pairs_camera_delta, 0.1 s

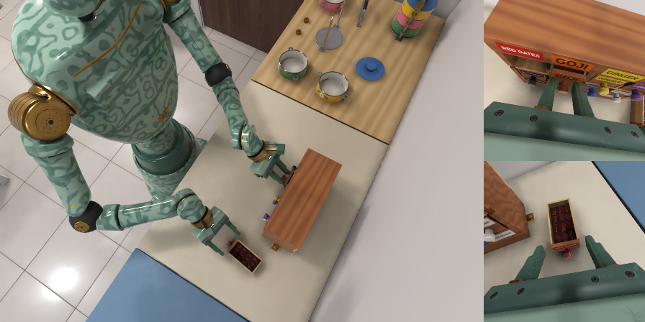R -44 267 998, 57 67 47, -63 73 -26, 72. L 137 50 998, 63 58 52, -50 81 -29, 28. Base. Camera 1090, -2 -36 -93

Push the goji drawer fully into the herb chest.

R: position x=+0 y=+0 z=+0 | L: position x=+8 y=+5 z=-1 | base forward=+0 left=+0 turn_left=+0.0
